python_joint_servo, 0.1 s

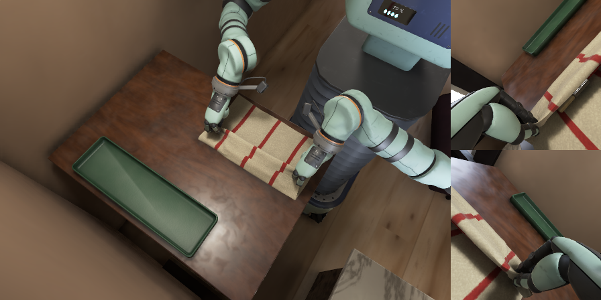R joints 11 40 -13 126 51 -97 64, 434 -265 36, 0 0 -100, 100 1 0, 0, tips 12 33 105, 18 39 104, 3 39 106. L joints 47 14 -58 108 50 -126 117, 426 -26 37, 0 0 -100, -100 -1 0, 0, tips 14 -33 105, 18 -42 105, 3 -37 104. Torso joints 229. Base. Camera 742 -34 703, -37 -24 -90, -58 82 2
right.servo_j([0.192, 0.697, -0.225, 2.200, 0.892, -1.700, 1.110])
right.gripper.move(0.000)
right.move_thumb(0.012, 0.033, 0.105)
right.move_index(0.018, 0.039, 0.104)
right.move_middle(0.003, 0.039, 0.106)
left.servo_j([0.825, 0.252, -1.016, 1.885, 0.865, -2.193, 2.039])
left.gripper.move(0.000)
left.move_thumb(0.014, -0.033, 0.105)
left.move_index(0.018, -0.042, 0.105)
left.move_middle(0.003, -0.037, 0.104)
torso.move(0.229)
base.move(0.000, 0.000, 0.000)

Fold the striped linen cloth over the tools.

right.servo_j([0.184, 0.698, -0.224, 2.211, 0.891, -1.703, 1.113])
right.gripper.move(0.011)
right.move_thumb(0.013, 0.022, 0.104)
right.move_index(0.019, 0.058, 0.106)
right.move_middle(0.003, 0.056, 0.106)
left.servo_j([0.817, 0.251, -1.019, 1.893, 0.863, -2.200, 2.043])
left.gripper.move(0.013)
left.move_thumb(0.013, -0.022, 0.104)
left.move_index(0.018, -0.058, 0.107)
left.move_middle(0.003, -0.059, 0.106)
